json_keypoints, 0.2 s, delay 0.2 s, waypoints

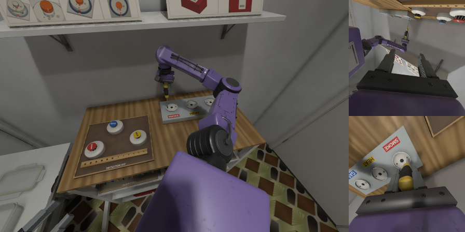R 404 -571 207, 0 0 -100, 96 29 0, 30. L 396 81 194, 0 -100 -6, 100 0 -1, 60. Base. Head -62 49. Camera 86 -69 648, 30 -58 -76, -89 -46 0
{"right": {"points": [403.4, -570.3, 326.6, 379.7, -578.2, 206.6, 427.5, -563.5, 206.6]}, "left": {"points": [395.6, 200.7, 200.4, 436.3, 81.1, 193.4, 355.9, 80.8, 193.8]}, "base": [0.0, 0.0, 0.000], "head": [-1.091, 0.856]}

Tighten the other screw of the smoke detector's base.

{"right": {"points": [404.6, -569.9, 325.4, 384.4, -570.9, 205.4, 424.8, -570.1, 205.4]}, "left": {"points": [396.4, 200.7, 201.6, 436.3, 80.9, 193.5, 355.9, 81.1, 193.9]}}
